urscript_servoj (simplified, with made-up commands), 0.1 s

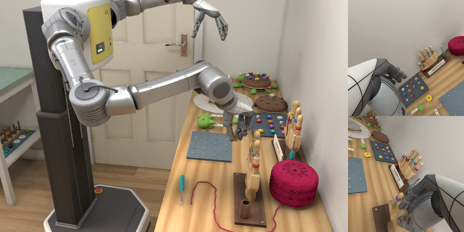R joints 42 56 -31 93 78 -66 -16, 708 -332 216, 1 1 -100, 69 73 2, 11, tips 16 37 134, 26 65 136, 7 63 135, -12 46 60. L joints 85 54 -61 135 67 -99 95, 556 85 440, 0 0 -100, -100 0 0, 104, tips 9 10 133, 25 -112 135, 6 -113 135, -11 -113 131. Torso joints 816. Base. Camera 720 -1289 731, -20 88 -43, 98 22 0
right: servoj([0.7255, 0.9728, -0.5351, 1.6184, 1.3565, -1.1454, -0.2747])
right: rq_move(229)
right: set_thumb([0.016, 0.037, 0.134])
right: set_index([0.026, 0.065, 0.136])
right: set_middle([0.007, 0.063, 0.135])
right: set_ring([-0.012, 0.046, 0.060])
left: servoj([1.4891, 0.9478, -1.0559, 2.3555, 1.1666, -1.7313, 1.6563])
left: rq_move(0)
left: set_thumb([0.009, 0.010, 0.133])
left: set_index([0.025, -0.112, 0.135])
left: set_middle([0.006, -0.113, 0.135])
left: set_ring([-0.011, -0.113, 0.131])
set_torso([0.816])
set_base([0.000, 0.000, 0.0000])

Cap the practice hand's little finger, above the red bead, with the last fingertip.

right: servoj([0.7226, 1.0125, -0.5103, 1.6188, 1.2932, -1.1385, -0.1311])
right: rq_move(255)
right: set_thumb([0.016, 0.048, 0.131])
right: set_index([0.025, 0.058, 0.133])
right: set_middle([0.007, 0.058, 0.133])
right: set_ring([-0.011, 0.046, 0.060])
set_base([0.000, 0.000, -0.0001])
